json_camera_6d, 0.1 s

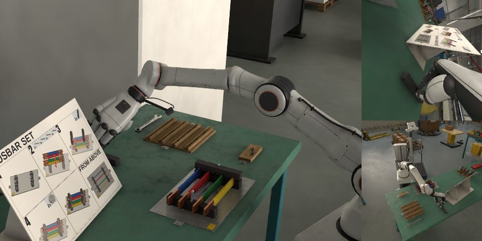R -259 84 1900, -52 67 53, -44 32 -84, 0, tips 22 58 177, 22 82 179, 9 62 106, -14 57 94, -30 55 85. Base. Camera 1772, 4 -91 -41
{"arm": {"position": [-0.259, 0.084, 1.900], "rotation": [0.733, 0.669, -0.124, -0.438, 0.325, -0.838], "gripper": 0.000, "thumb": [0.022, 0.058, 0.177], "index": [0.022, 0.082, 0.179], "middle": [0.009, 0.062, 0.106], "ring": [-0.014, 0.057, 0.094], "little": [-0.030, 0.055, 0.085]}, "base": [0.000, 0.000, 0.000]}

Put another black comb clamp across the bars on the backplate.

{"arm": {"position": [-0.260, 0.084, 1.899], "rotation": [0.731, 0.671, -0.124, -0.429, 0.309, -0.849], "gripper": 0.002, "thumb": [0.022, 0.047, 0.177], "index": [0.022, 0.086, 0.178], "middle": [0.009, 0.062, 0.106], "ring": [-0.014, 0.057, 0.094], "little": [-0.030, 0.055, 0.085]}, "base": [0.000, 0.000, 0.000]}
